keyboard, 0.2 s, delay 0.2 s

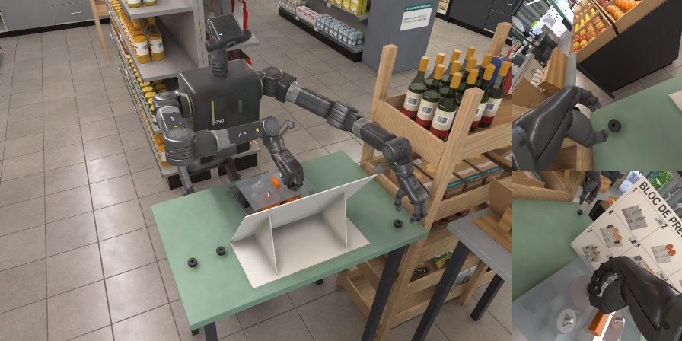R 115 897 1042, -1 100 1, 71 1 -71, 20, tips 12 30 123, 24 65 125, 6 65 124, -10 40 61, -21 40 55. L 492 925 920, 0 100 0, -57 0 82, 45, tips 15 -17 124, 23 -76 126, 6 -77 126, -10 -40 66, -22 -39 60. Base. Camera 992, -1 63 78, 100 1 0

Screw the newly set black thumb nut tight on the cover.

R> d1 e16 x15 thumb 1 -4 2 index 0 2 2 ring 0 1 -1 little 0 1 -1 L> x1
